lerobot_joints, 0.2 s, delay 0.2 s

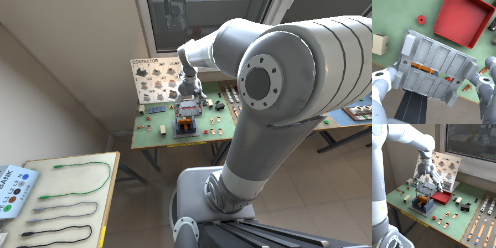R joints -12 5 3 113 -21 72 59, 488 106 182, 1 0 -100, 43 -90 1, 127, tips 0 -78 176, 30 95 176, 0 72 179, -30 96 176. Torso joints 645. Base. Head -3 56. Camera 11 152 702, 56 -3 -83, -6 -100 0
{"j1.pos": -11.5, "j2.pos": 5.3, "j3.pos": 2.7, "j4.pos": 113.2, "j5.pos": -20.5, "j6.pos": 71.9, "j7.pos": 59.3, "grip.pos": 83, "thumb_x.pos": 0.0, "thumb_y.pos": -77.9, "thumb_z.pos": 176.5, "index_x.pos": 30.3, "index_y.pos": 94.9, "index_z.pos": 176.0, "middle_x.pos": 0.0, "middle_y.pos": 72.0, "middle_z.pos": 178.8, "ring_x.pos": -30.3, "ring_y.pos": 95.6, "ring_z.pos": 175.7, "t1.pos": 645.1, "forward.pos": 0.0, "left.pos": 0.0, "turn_left.pos": 0.0, "pan.pos": -3.4, "tilt.pos": 55.8}

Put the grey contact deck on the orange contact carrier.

{"j1.pos": -13.9, "j2.pos": 2.7, "j3.pos": 4.7, "j4.pos": 118.3, "j5.pos": -19.4, "j6.pos": 69.5, "j7.pos": 64.5, "grip.pos": 73, "thumb_x.pos": 0.0, "thumb_y.pos": -46.2, "thumb_z.pos": 178.5, "index_x.pos": 30.3, "index_y.pos": 94.4, "index_z.pos": 176.1, "middle_x.pos": 0.0, "middle_y.pos": 24.4, "middle_z.pos": 175.9, "ring_x.pos": -30.3, "ring_y.pos": 95.3, "ring_z.pos": 175.4, "t1.pos": 645.1, "forward.pos": 0.0, "left.pos": 0.0, "turn_left.pos": 0.0, "pan.pos": -3.4, "tilt.pos": 55.8}
